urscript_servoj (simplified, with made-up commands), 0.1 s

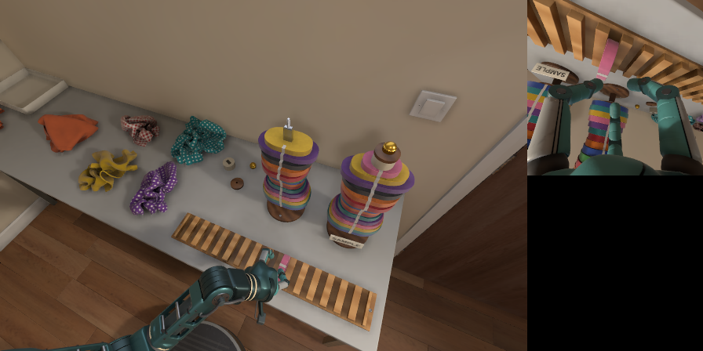R joints 38 3 111 -20 -72 -101, 442 -272 912, 60 -5 -80, 23 97 10, 43, tips 0 -30 153, 26 15 153, -26 15 153. Torso joints 732. Base. Camera 246 -358 1692, 53 22 -82, 30 -95 -6
servoj([0.6710, 0.0584, 1.9411, -0.3509, -1.2532, -1.7671])
rq_move(181)
set_thumb([0.000, -0.030, 0.153])
set_index([0.026, 0.015, 0.153])
set_middle([-0.026, 0.015, 0.153])
set_torso([0.732])
set_base([0.000, 0.000, 0.0000])

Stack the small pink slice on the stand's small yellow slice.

servoj([0.6984, 0.0613, 1.9012, -0.3586, -1.2055, -1.9057])
